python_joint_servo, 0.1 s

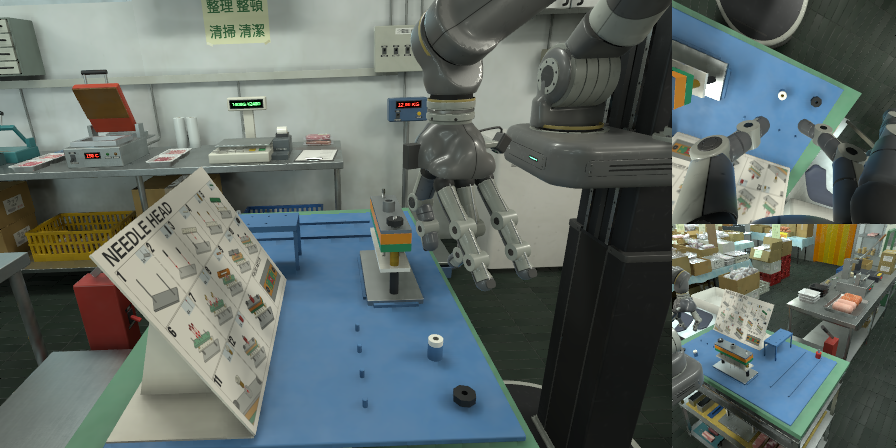R joints -98 46 -67 115 -110 -67 91, 395 340 209, -1 -1 -100, -37 93 -1, 38, tips 0 -32 176, 30 125 157, 0 30 179, -30 125 157. Torso joints 884. Base. Camera 541 902 458, 1 -94 -35, -100 0 -3
arm.servo_j([-1.708, 0.797, -1.177, 2.008, -1.926, -1.178, 1.593])
arm.gripper.move(0.038)
arm.move_thumb(0.000, -0.032, 0.176)
arm.move_index(0.030, 0.125, 0.157)
arm.move_middle(0.000, 0.030, 0.179)
arm.move_ring(-0.030, 0.125, 0.157)
torso.move(0.884)
base.move(0.000, 0.000, 0.000)

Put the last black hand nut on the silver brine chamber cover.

arm.servo_j([-1.691, 0.831, -1.092, 1.960, -1.913, -1.133, 1.361])
arm.move_index(0.030, 0.124, 0.158)
